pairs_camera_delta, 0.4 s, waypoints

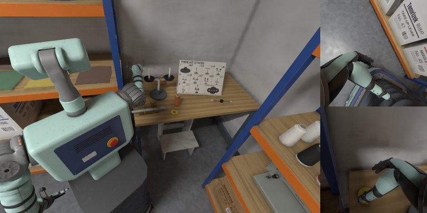R -228 -280 1361, -48 44 75, 45 -61 65, 72, tips 12 -3 105, 20 81 106, 5 81 105. L -642 572 1010, 60 -13 79, 63 -53 -56, 81, tips 13 10 103, 18 -89 104, 3 -89 105. Base. Camera 1657, 6 -71 -70

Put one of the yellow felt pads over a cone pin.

R: position x=+3 y=+45 z=+55 rotation rx=-1.2 ry=+9.9 rz=+2.2 grip=-1 thumb thumb_x=+0 thumb_y=+0 thumb_z=+0 index index_x=+0 index_y=+0 index_z=+0 middle middle_x=+0 middle_y=+0 middle_z=+0 | base forward=+0 left=+0 turn_left=+0.0
